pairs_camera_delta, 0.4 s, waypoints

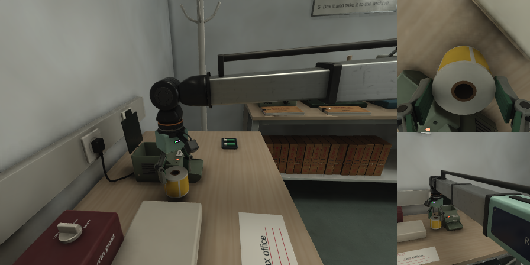R -66 116 562, 4 92 38, -78 27 -57, 69. Base. Camera 401, -4 -92 -38

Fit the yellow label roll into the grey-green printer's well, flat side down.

position x=-21 y=-90 z=-11 rotation rx=+0.0 ry=+0.0 rz=+0.1 grip=-9 | base forward=+0 left=+0 turn_left=+0.0
